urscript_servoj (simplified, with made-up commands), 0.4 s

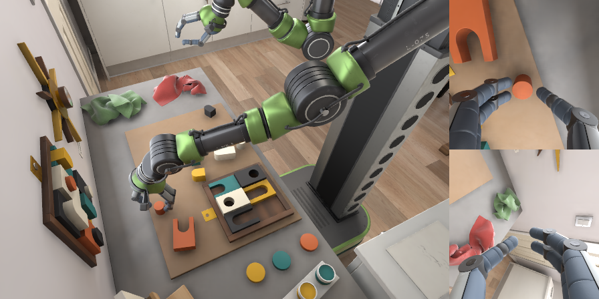R joints 25 -11 141 0 -110 0, 456 -398 1082, 78 -37 -50, 45 -22 87, 17, tips 0 -17 145, 12 16 146, -12 17 147. L joints -17 42 31 10 -36 164, 712 19 827, -3 1 -100, 90 -44 -3, 36, tips 0 27 145, 12 -26 147, -12 -26 147. Torso joints 697. Base. Camera 700 478 1542, -27 -60 -76, -91 42 -1
right: servoj([0.4415, -0.1841, 2.4572, 0.0041, -1.9216, 0.0058])
right: rq_move(221)
right: set_thumb([0.000, -0.017, 0.145])
right: set_index([0.012, 0.016, 0.146])
right: set_middle([-0.012, 0.017, 0.147])
left: servoj([-0.2934, 0.7371, 0.5450, 0.1775, -0.6239, 2.8692])
left: rq_move(183)
left: set_thumb([0.000, 0.027, 0.145])
left: set_index([0.012, -0.026, 0.147])
left: set_middle([-0.012, -0.026, 0.147])
set_torso([0.697])
set_base([0.000, 0.000, 0.0000])

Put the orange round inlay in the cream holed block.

left: servoj([-0.2936, 0.7403, 0.5359, 0.1783, -0.6180, 2.8677])
left: rq_move(205)
left: set_thumb([0.000, 0.021, 0.145])
left: set_index([0.012, -0.019, 0.147])
left: set_middle([-0.012, -0.019, 0.147])
set_base([0.000, 0.000, 0.0002])
